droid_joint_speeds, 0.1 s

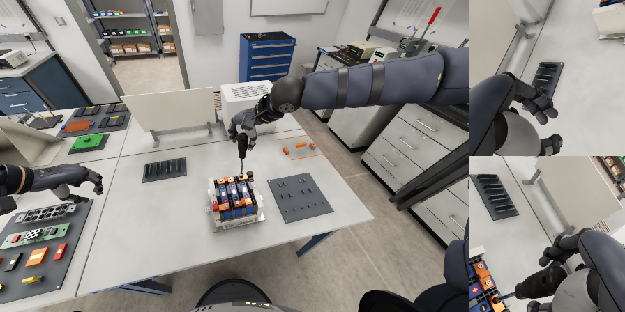R joints 118 36 -117 112 84 -42 39, 518 -52 311, 1 -1 -100, 74 67 0, 44, tips 15 17 125, 24 76 125, 7 76 125, -10 40 66, -22 40 59. L joints 110 104 -112 121 97 -56 -21, 392 400 243, -1 0 -100, -82 57 0, 19, tips 15 -30 124, 24 -64 125, 7 -64 125, -10 -40 66, -22 -39 60. Torso joints 865. Base. Camera 129 -5 675, 67 -4 -74, -5 -100 0

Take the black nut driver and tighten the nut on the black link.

[-0.68, 0.21, 0.75, -0.44, 1.13, -0.34, -2.50, 0.54, 0.000, 0.000, 0.000, 0.000, 0.000, 0.000, 0.000, 0.000, 0.000, 0.000, 0.000, 0.000, 0.000, 0.000, 0.000, 0.00, -0.01, 0.00, 0.00, -0.01, 0.01, 0.01, 0.80, 0.000, 0.000, 0.000, 0.000, 0.000, 0.000, 0.000, 0.000, 0.000, 0.000, 0.000, 0.000, 0.000, 0.000, 0.000, 0.002, 0.000, 0.000, 0.00]
